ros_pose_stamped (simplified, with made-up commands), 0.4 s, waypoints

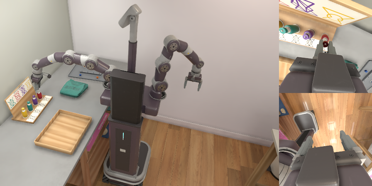R 168 -426 280, 0 0 -100, 0 -100 0, 94. L -42 781 135, -3 20 -98, 99 17 0, 19. Base. Camera -1285 -294 1316, 76 14 -63, 24 -97 7
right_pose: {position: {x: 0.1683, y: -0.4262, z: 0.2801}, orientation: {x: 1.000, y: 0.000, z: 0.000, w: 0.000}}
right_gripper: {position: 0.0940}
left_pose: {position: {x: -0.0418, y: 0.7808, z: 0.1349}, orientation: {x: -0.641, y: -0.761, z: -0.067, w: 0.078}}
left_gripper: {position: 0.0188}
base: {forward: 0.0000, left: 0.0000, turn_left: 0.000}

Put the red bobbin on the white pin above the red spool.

right_pose: {position: {x: 0.1682, y: -0.4258, z: 0.2803}, orientation: {x: 1.000, y: 0.000, z: -0.001, w: 0.000}}
left_pose: {position: {x: -0.0414, y: 0.7810, z: 0.1312}, orientation: {x: -0.641, y: -0.761, z: -0.067, w: 0.078}}
left_gripper: {position: 0.0131}
base: {forward: 0.0000, left: 0.0001, turn_left: 0.000}
